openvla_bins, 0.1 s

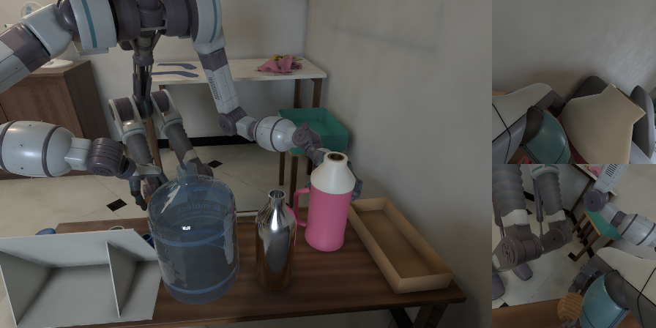R -317 119 978, 8 87 49, 56 -44 70, 43, tips 20 20 153, 30 84 155, 6 83 154. L 265 75 878, -30 74 -60, -94 -14 30, 112, tips 21 11 152, 30 -122 156, 6 -120 155. Camera 696, -2 -87 -50

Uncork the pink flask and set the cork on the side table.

126 138 133 128 128 128 60 127 128 128 128 128 128 128 128 128 128 128 128 128 128 128 208 128 128 128 128 128 128 128 128 128
